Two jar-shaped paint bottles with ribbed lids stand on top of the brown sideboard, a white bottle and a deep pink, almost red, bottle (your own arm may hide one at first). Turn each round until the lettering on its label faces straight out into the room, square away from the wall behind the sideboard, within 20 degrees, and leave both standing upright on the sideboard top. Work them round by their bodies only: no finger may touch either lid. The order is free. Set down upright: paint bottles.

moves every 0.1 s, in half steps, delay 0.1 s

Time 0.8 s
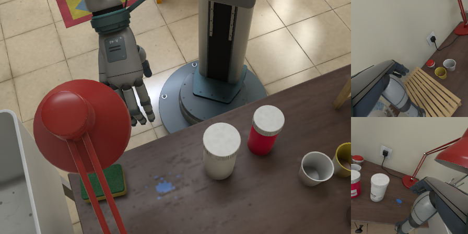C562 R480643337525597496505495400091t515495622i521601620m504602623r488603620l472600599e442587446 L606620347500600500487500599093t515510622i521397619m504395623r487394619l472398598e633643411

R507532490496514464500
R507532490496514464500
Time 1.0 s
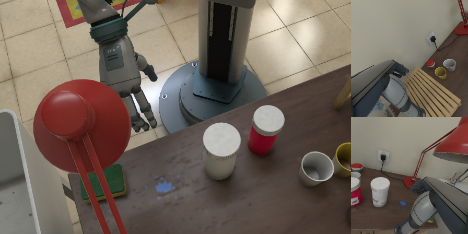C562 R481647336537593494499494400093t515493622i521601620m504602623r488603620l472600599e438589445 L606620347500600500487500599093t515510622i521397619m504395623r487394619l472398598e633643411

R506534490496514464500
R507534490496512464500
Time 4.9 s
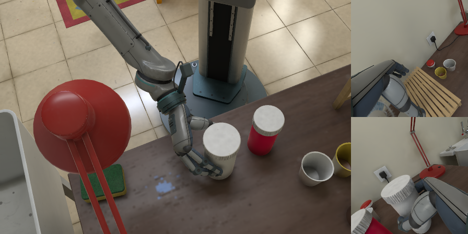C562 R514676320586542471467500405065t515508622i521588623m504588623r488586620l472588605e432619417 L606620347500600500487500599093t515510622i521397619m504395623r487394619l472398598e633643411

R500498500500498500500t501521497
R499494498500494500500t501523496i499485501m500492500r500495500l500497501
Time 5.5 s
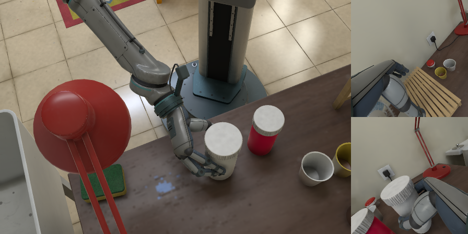C562 R515674319588542480477500403060t514509623i520585623m504584623r487584620l472584606e428625417 L606620347500600500487500599093t515510622i521397619m504395623r487394619l472398598e633643411

R496498470500468500500
R495500468500468500500
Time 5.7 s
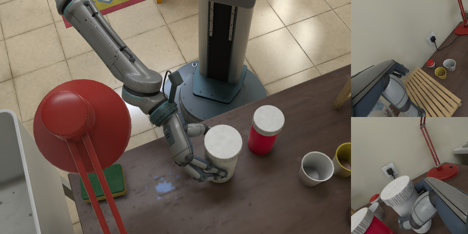C562 R515674317590542490488500401060t514509623i521585623m504584623r487584620l472583606e426634415 L606620347500600500487500599093t515510622i521397619m504395623r487394619l472398598e633643411

R496502472500468500500
R499500473500468500500e549558468 Le500500500
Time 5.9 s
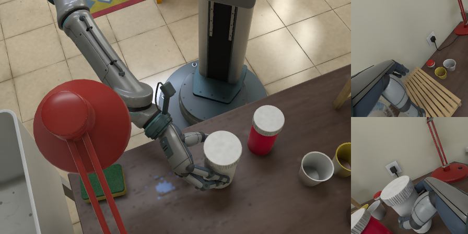C562 R514674314591542501501500400060t514510622i521585623m504585623r487584620l472583606e428643412 L606620347500600500487500599093t515510622i521397619m504395623r487394619l472398598e633643411

R500502479500468500500t504525495
R500506485500474500500
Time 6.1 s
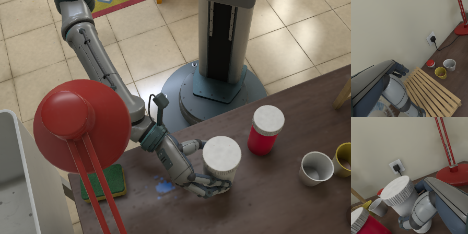C562 R514674311590542512513500401060t514510622i521585623m504585623r487584620l472583606e433649409 L606620347500600500487500599093t515510622i521397619m504395623r487394619l472398598e633643411

R500508492498482501500
R499510498498488501500
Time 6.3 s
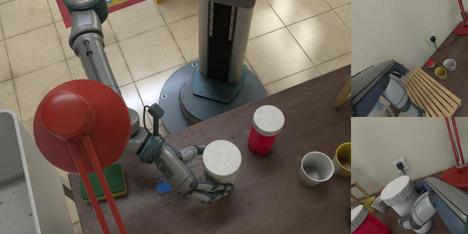C562 R514675310588542521523500403060t514510622i521585623m504585623r487584620l472583606e440653406 L606620347500600500487500599093t515510622i521397619m504395623r487394619l472398598e633643411

R500508500500494500500
hold
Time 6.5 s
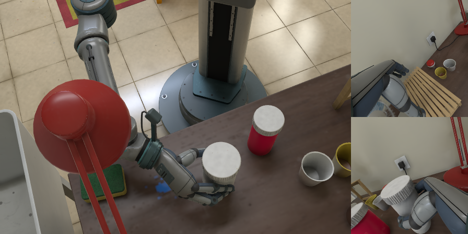C562 R514675310587542525528499404060t516510622i521586623m504585623r487584620l472583606e444654405 L606620347500600500487500599093t515510622i521397619m504395623r487394619l472398598e633643411

R500506500
hold
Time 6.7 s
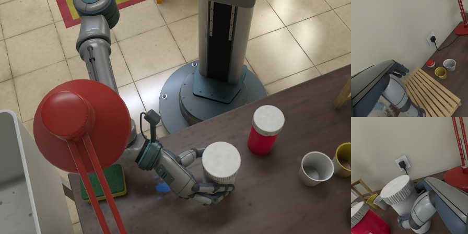C562 R514675310587542526529499404060t516510622i521586623m504585623r487584620l472583606e445654404 L606620348500600500487500599093t515510622i521397619m504395623r487394619l472398598e633643411

Rt500523496
Rt500511499i500495500m500498500r500499500
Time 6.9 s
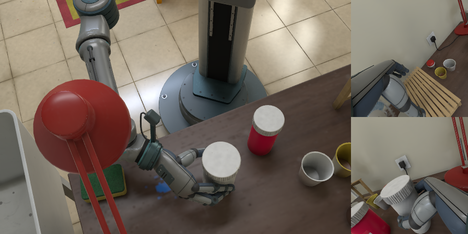C562 R514675310587542526529499404061t516510622i521586623m504585623r487584620l472583606e444654404 L606620348500600500487500599093t515510622i521397619m504395623r487394619l472398598e633643411

Rt500499500i500501500m500501500r500501500
Rt500498500i500502500m500503500r500503500l500502499
Rt500496500i500504500m500504500r500505500l500504499
Rt499488499i500511497m500512500r500513500l500512496
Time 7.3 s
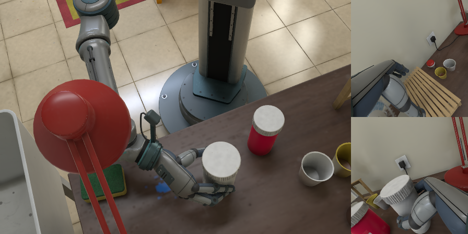C562 R514676310587542526529500404064t517508623i522588623m504586623r487585620l472584606e444654404 L606620348500600500487500599093t515510622i521397619m504395623r487394619l472398598e633643411

Rt498481498i500517495m500515500r500516500l500512495
Rt499487499i500513496l500510496
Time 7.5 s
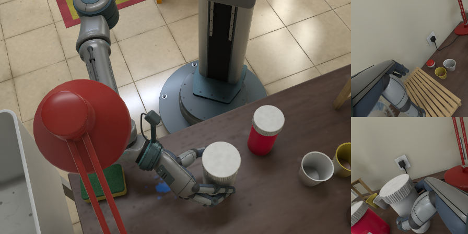C562 R514676310587542526529500404072t517504623i522591622m504590623r487590620l472588605e444654404 L606620347500600500487500599093t515510622i521397619m504395623r487394619l472398598e633643411

Rt499495500i500504499l499507497
Rr500502499
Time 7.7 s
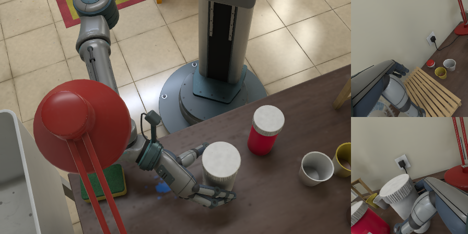C562 R514676310587542526529500404093t515491621i522603619m504600623r487601620l472596601e444654404 L606620347500600500487500599093t515510622i521397619m504395623r487394619l472398598e633643411

hold
Rt500501500r500501500
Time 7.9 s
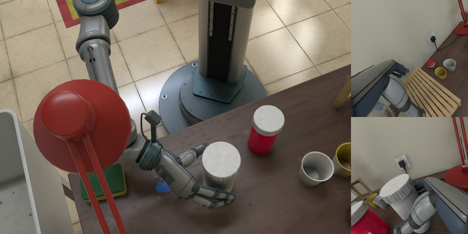C562 R514676310587542526529500404093t515491622i522602619m504602623r487602620l472599600e444654404 L606620347500600500487500599093t515510622i521397619m504395623r487394619l472398598e633643411

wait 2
R499498498
hold
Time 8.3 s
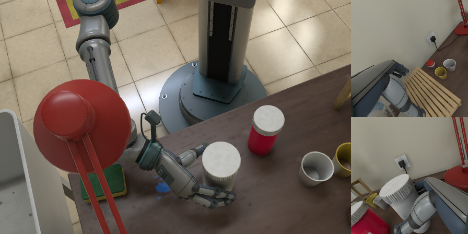C562 R514676310587542526529500404093t515492622i521602620m504602623r487603620l471600599e444654404 L606620347500600500487500599093t515510622i521397619m504395623r487394619l472398598e633643411

R502498499
R490492501500504500500
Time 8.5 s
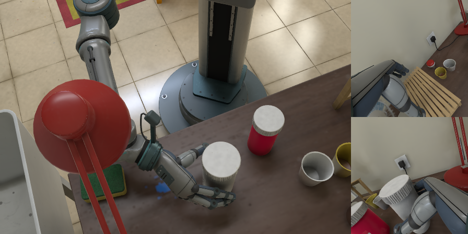C562 R514676309587542526529500404093t515492622i521602620m504602623r487603620l471600599e444654404 L606620347500600500487500599093t515510622i521397619m504395623r487394619l472398598e633643411

R468482498500510500500
R441474498500520500500
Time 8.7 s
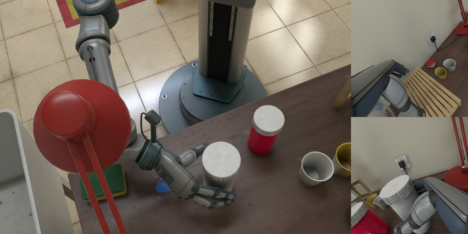C562 R513675309587542525528500404093t515492622i521602620m504602623r487603620l471600599e443654405 L606620347500600500487500599093t515510622i521397619m504395623r487394619l472398598e633643411

R423466499500526500500
R423464515500532500500
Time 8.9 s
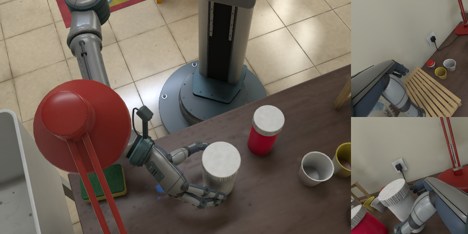C562 R508672309589542519521500402093t515492622i521602620m504602623r487603620l471600599e437652407 L606620347500600500487500599093t515510622i521397619m504395623r487394619l472398598e633643411

R438468544500536500500
R466480574500534500500
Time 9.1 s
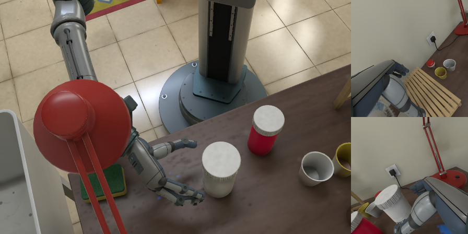C562 R499668309590542508509500400093t515492622i521602620m504602623r487603620l471600599e427647413 L606620347500600500487500599093t515510622i521397619m504395623r487394619l472398598e633643411

R496492597500532500500
R521500604500530500500
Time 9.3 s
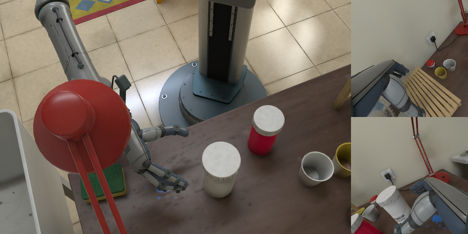C562 R494666316590543496495500400093t515492622i521602620m504602623r487603620l471600599e417640422 L606620347500600500487500599093t515510622i521397619m504395623r487394619l472398598e633643411

R532500601499528498500
R535500596499528498500
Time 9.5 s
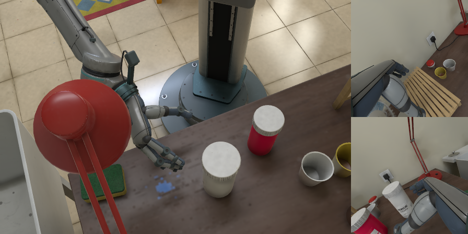C562 R496666327589543485483500401093t515492622i521602620m504602623r487603620l471600599e413628431 L606620348500600500487500599093t515510622i521397619m504395623r487394619l472398598e633643411

R542500590502532499500e572366536
R549502580502536501500e601378522
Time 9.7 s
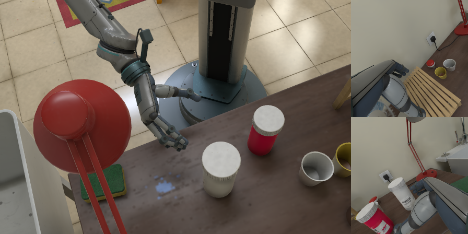C562 R499666337588541475472500404093t515492622i521602620m504602623r487603620l471600599e416613436 L606620348500600500487500599093t515510622i521397619m504395623r487394619l472398598e633643411

R563508555501536502500e628400498
R575512531501536502500e650424479
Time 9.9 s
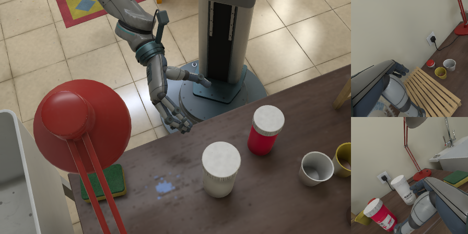C562 R503666346583541463460500409093t515492622i521602620m504602623r487603620l471600599e426600439 L606620348500600500487500599093t515510622i521397619m504395623r487394619l472398598e633643411

R583516508501536502500e656452471
R580518496502532501500e642478473
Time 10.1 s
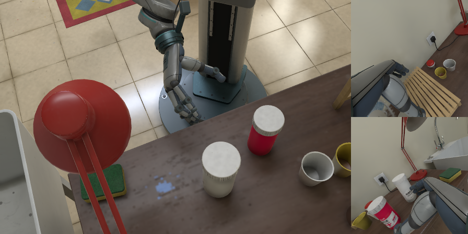C562 R510667349577541452447500415093t515492622i521602620m504602623r487603620l471600599e441591437 L606620348500600500487500599093t515510622i521397619m504395623r487394619l472398598e633643411

R564514493502524499500
R545510492500516500500
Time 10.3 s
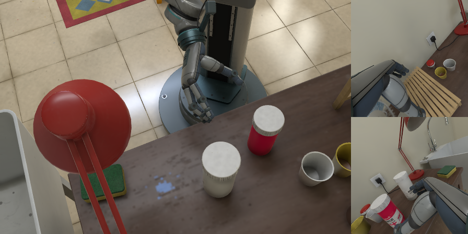C562 R516668349572542444439500421093t515492622i521602620m504602623r487603620l471600599e457589435 L606620347500600500487500599093t515510622i521397619m504395623r487394619l472398598e633643411

R526506495500508500500
R512502499500504500500
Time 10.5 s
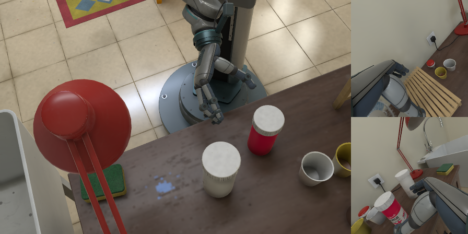C562 R522669348567542439432500426093t515492622i521602620m504602623r487603620l471600599e465589433 L606620347500600500487500599093t515510622i521397619m504395623r487394619l472398598e633643411

hold
hold
